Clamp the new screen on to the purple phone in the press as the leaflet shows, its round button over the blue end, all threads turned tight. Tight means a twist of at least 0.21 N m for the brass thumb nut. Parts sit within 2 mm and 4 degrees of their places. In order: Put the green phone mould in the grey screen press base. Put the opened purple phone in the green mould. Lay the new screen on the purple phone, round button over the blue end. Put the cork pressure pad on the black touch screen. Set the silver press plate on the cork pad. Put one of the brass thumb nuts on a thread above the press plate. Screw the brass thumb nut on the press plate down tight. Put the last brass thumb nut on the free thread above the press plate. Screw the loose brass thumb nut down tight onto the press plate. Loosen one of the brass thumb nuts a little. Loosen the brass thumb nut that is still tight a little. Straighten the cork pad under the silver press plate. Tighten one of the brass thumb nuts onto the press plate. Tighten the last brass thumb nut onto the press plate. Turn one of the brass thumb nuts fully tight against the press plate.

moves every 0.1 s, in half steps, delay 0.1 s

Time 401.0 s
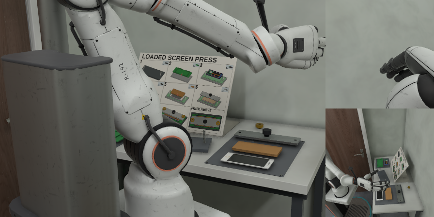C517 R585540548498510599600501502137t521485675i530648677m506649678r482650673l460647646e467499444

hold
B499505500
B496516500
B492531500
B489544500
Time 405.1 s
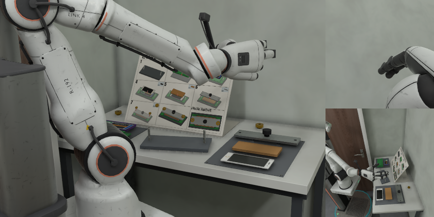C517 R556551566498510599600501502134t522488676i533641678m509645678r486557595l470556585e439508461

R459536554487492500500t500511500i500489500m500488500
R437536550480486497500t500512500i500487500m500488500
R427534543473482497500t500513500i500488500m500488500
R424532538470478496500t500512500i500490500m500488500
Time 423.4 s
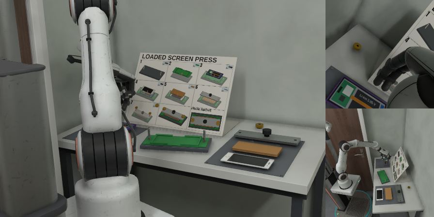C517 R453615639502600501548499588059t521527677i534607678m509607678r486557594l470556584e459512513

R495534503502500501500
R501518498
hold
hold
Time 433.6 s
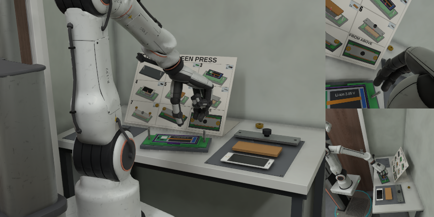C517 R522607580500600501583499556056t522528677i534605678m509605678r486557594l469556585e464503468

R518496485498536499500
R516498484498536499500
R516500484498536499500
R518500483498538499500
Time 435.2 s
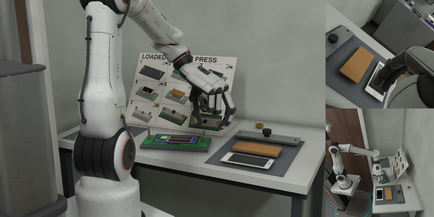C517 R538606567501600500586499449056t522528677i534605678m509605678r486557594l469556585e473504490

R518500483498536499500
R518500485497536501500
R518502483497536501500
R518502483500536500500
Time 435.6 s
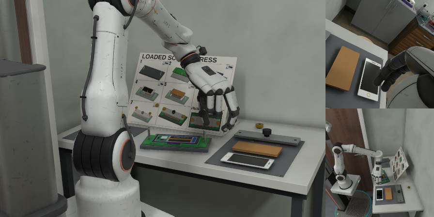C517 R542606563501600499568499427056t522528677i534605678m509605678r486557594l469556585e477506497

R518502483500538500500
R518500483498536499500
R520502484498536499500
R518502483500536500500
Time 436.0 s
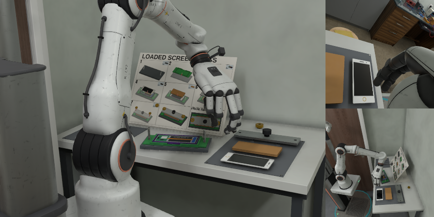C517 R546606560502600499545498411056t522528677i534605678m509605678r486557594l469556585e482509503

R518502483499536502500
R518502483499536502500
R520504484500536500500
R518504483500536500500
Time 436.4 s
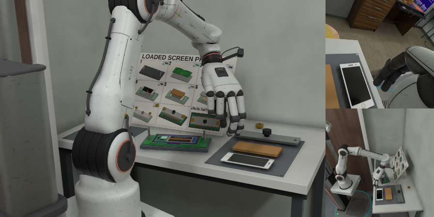C517 R550607557501600498521498402056t522528677i534605678m509605678r486557594l469556585e486511506

R518506483500536500500
R518506483500536500500
R516506482499536502500
R516508484499536502500
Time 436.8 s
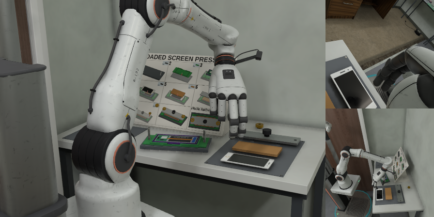C517 R554608554501600498493498400056t522528677i534605678m509605678r486557594l469556585e492514509

R518510485500536500500
R518514483500536500500
R519518481500536500500
R522530478500528500500
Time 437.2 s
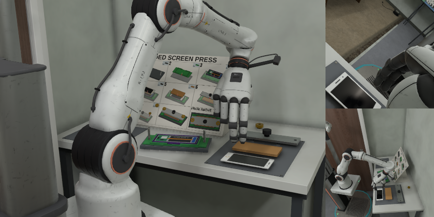C517 R558610551500600498465498406056t522528677i534605678m509605678r486557594l469556585e499518511

R522542478500518500500
R516544484500508500500
R504534493
R501518498
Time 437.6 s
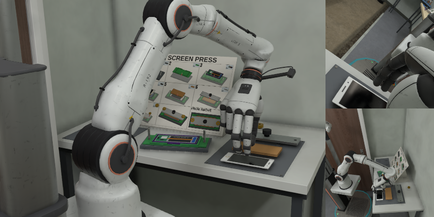C517 R562620547499600497451497413056t522528677i534605678m509605678r486557594l469556585e505522513

hold
R499496497
hold
hold
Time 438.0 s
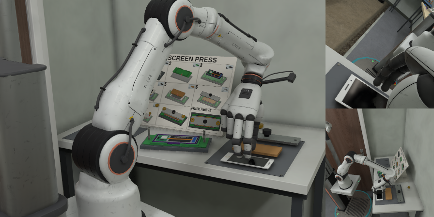C517 R562621547499600497452497413056t522528677i534605678m509605678r486557594l469556585e505522513

hold
R499510497
R497518497
R497518497
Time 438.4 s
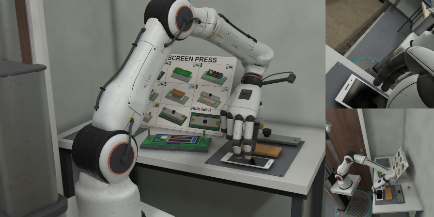C517 R562624546499600497452497412056t522528677i534605678m509605678r486557594l469556585e506522513

R499510497
R498506499
R498506499
R499504497
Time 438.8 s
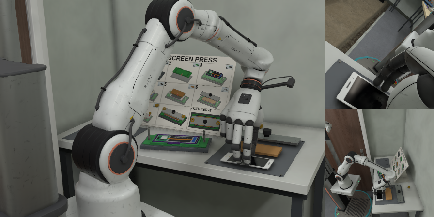C517 R562626546499600497452497412056t522528677i534605678m509605678r486557594l469556585e506522513

R501502498
Rt500503500i500497500m500497500
Rt500505500i500495500m500495500
R499502497
Rt500505500i500495500m500494500
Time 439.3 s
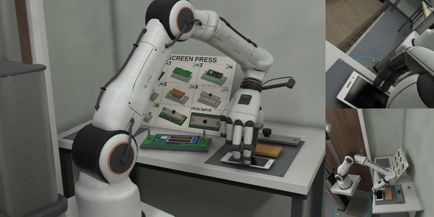C517 R562626546499600497452497413055t521529677i534603678m509605678r486557594l469556585e506522514

Rt500505500i500495500m500499500
Ri500495500
Rt500505500i500499500m500500499
Rt500505499
R500504500500500500500t500505499
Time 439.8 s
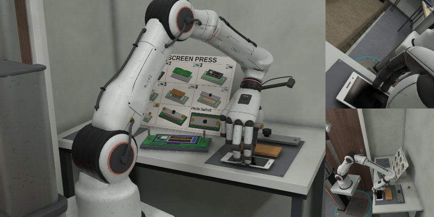C517 R562626546500600498452498413048t521533677i534600679m509604678r486557594l469556585e506522513

Rt500505500
Rt500503499i500496499m500498499r500500499
R499504497t501507499i499493499m500495499r500500496l501500497
Rt501512497i499491498m499493498l501501496
Rr500500496
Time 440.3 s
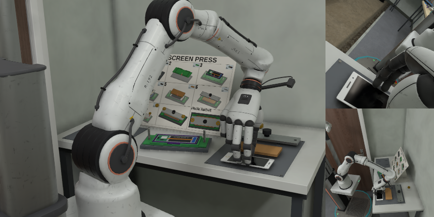C517 R562626546500600497451498413048t521534677i534601678m509605678r486557592l470556583e506522513

Rr500500496l501501496
Rr500500496
Rr500501496l501501497
Rr500501496l500501497
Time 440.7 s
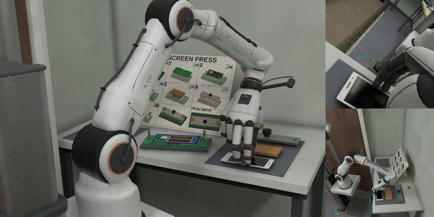C517 R562626546500600497451498413048t521534676i534601678m509604678r486557587l470557578e506522513

hold
R498500499r500501496l500501497
R498482499
R496460501r499501497l500501497
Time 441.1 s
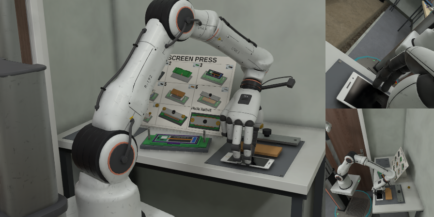C517 R562626546500600497451498413048t520534676i534600678m509604678r486558583l470558575e506522513

R489440507500496500500
R481438513500490500500r499502498
R478452514500480500500
R478464514500470500500
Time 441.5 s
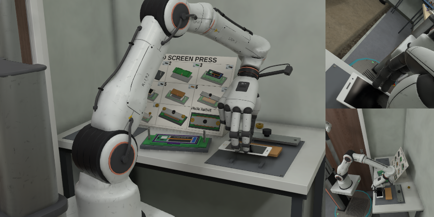C517 R560615548500600498454498411048t520534676i534600678m509604678r486559580l469559572e502519511

R480476514498464499500
R481482513498462499500
R484486511500464500500
R482486511500464500500
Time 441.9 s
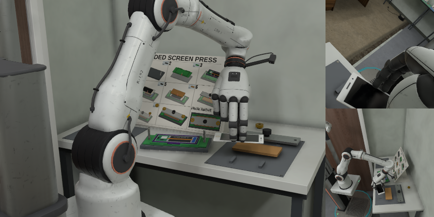C517 R555609552500600498483498402048t520534676i534600678m509604678r486560580l469559572e494515510

R482488511500464500500
R481490513500464500500
R481490513500462500500
R481490513501464498500
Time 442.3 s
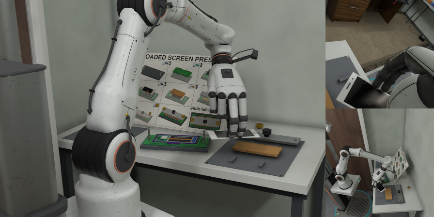C517 R552607555500600498507498400048t520534676i534600678m509604678r486560580l469559572e489512508

R481492513501464498500
R478494514500462500500
R479494512502462501500
R481494513502464501500
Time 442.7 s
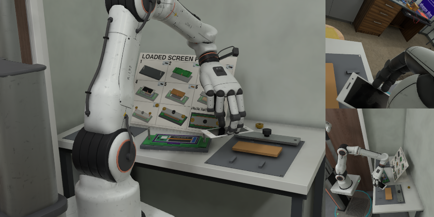C517 R547605558501600498539497408048t520534676i534600678m509604678r486560580l469559572e481508502

R481494513500464500500
R481496513500464500500
R481496513503464499500
R481496513502464501500
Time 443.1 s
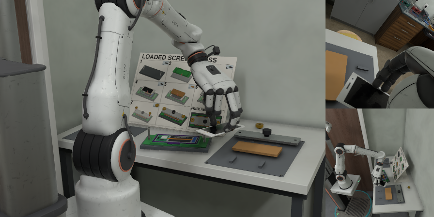C517 R544605561501600498561498420048t520534676i534600678m509604678r486560580l469559572e478507498

R481496513500464500500
R481498513500464500500
R481498513502464501500
R481496513503464499500
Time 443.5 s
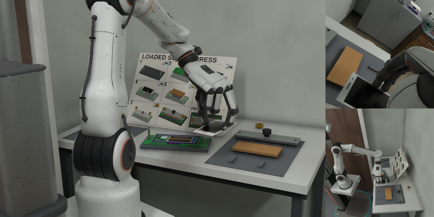C517 R539605565502600498583498444048t520534676i534600678m509604678r486560580l469559572e472504490

R481496513503464499500
R481498513502464501500
R481498513502462501500
R481498513502464501500
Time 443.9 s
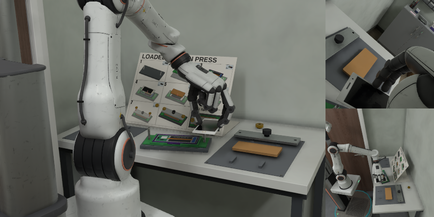C517 R535605568502600499594498466048t520534676i534600678m509604678r486560580l469559572e470503485

R481496513502464501500
R483496513502464501500
R483498513502464501500
R483498513502464501500
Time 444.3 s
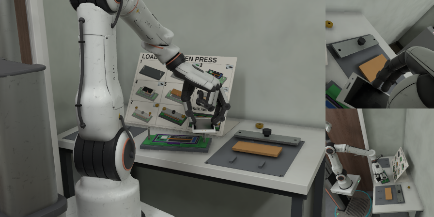C517 R531605572502600500600498495048t520534676i534600678m509604678r486560580l469559572e467503478

R481496513502464501500
R481498513503462499500
R483498513503464499500
R483500513502464501500
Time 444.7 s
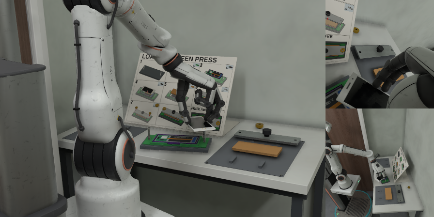C517 R527605575502600500597498523048t520534676i534600678m509604678r486560580l469559572e465503471

R483500513502462501500
R483500513502464501500
R483500513502464501500
R483502513502464501500
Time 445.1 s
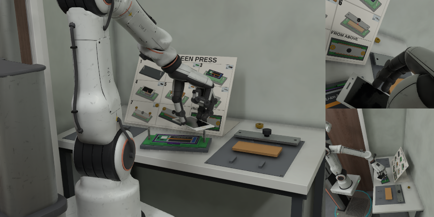C517 R522605579502600500585498553048t520534676i534600678m509604678r486560580l469559572e464503467

R485502514502464501500
R485502514502464501500
R484504511501462503500
R484506511501462503500
